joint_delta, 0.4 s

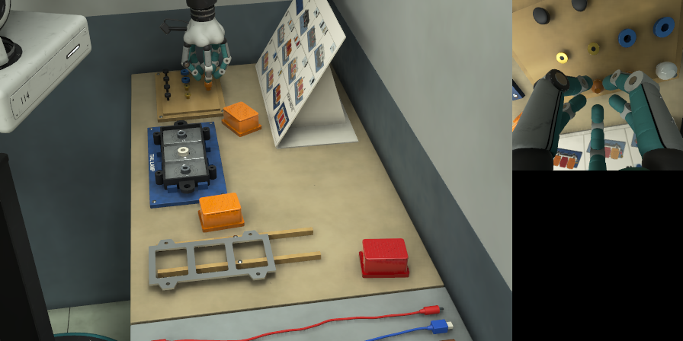R joints -71 63 75 0 41 29, 269 596 65, 0 0 -100, 75 67 0, 32, tips 0 -24 147, 23 -7 147, 14 20 147, -14 19 147, -23 -8 147. Torso joints 858. Base. Camera 802 -985 901, -21 80 -57, 97 23 -3

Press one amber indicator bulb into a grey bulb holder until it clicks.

R501517490501491499499t500500500i500500500m500500500r500500500l500500500 B500500500
